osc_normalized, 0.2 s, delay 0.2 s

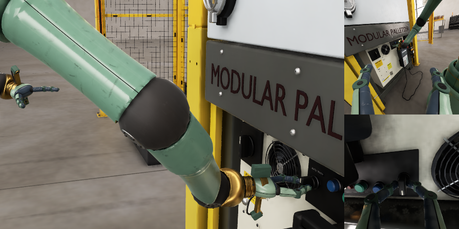R 389 -526 664, 61 -79 -4, 79 61 4, 10, tips 0 -10 96, 0 11 97. L 377 100 764, -15 -99 -7, -96 16 -25, 83, tips 0 50 96, 0 -49 97. Camera -283 -617 962, 85 45 -25, 47 -88 0

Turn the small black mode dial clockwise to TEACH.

[-0.004, 0.001, -0.001, 0.078, -0.115, 0.000, 1.00, 0.000, 0.083, -0.065, 0.000, -0.170, -0.099, 0.000, 0.000, 0.000, 0.000, 0.000, 0.000, -1.00, 0.000, 0.000, 0.000, 0.000, 0.000, 0.000]
